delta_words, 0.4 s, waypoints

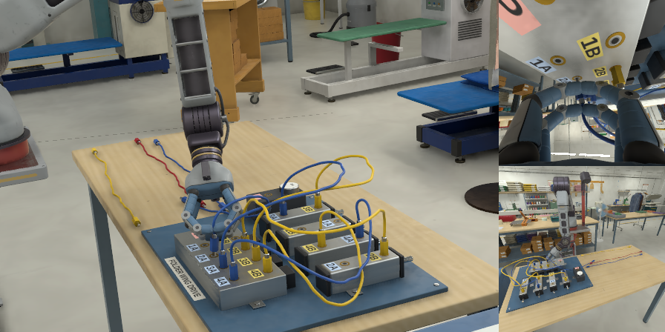R -107 587 1364, 7 71 -70, 100 -7 2, 0, tips 18 -5 131, 18 4 132, -18 7 130, -18 -7 130. Base. Camera 661, -2 31 95, 100 7 0

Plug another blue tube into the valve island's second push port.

R down 3 away 1 tipaway 0t500524477i500464462m500467467r500534467 B500500500
